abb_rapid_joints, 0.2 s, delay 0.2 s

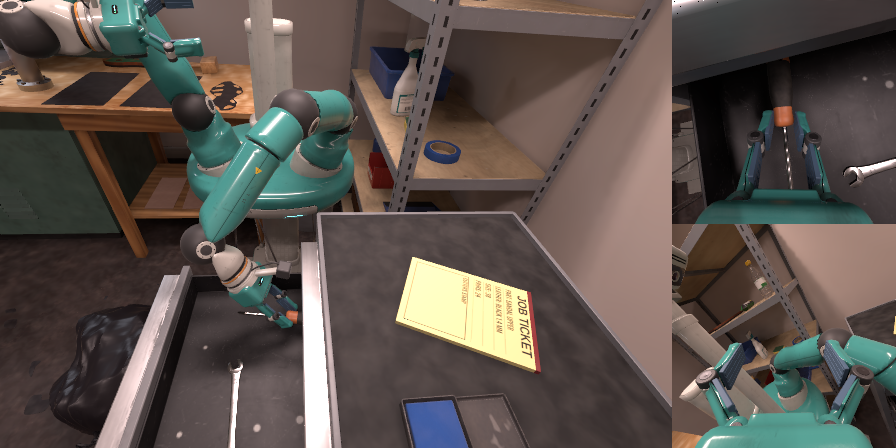R joints 4 0 112 68 100 96, 317 -80 536, -24 97 6, 84 24 -48, 96. L joints -28 73 69 -53 75 132, 556 54 54, 9 59 -80, 96 -26 -8, 26. Torso joints 528. Camera 945 83 638, -75 12 -65, 9 99 7
T_ROB_R: MoveAbsJ [3.8,0.2,112.5,68.0,100.0,96.3], vmax, fine, tool0;
T_ROB_R: g_MoveTo 96.0;
T_ROB_L: MoveAbsJ [-27.5,72.9,69.1,-53.4,75.3,132.3], vmax, fine, tool0;
T_ROB_L: g_MoveTo 26.2;
Set_torso [527.7];

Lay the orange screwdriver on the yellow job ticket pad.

T_ROB_R: MoveAbsJ [3.8,0.1,112.5,68.0,100.0,96.3], vmax, fine, tool0;
T_ROB_L: MoveAbsJ [-28.8,68.6,73.8,-54.2,66.9,119.0], vmax, fine, tool0;
T_ROB_L: g_MoveTo 0.1;
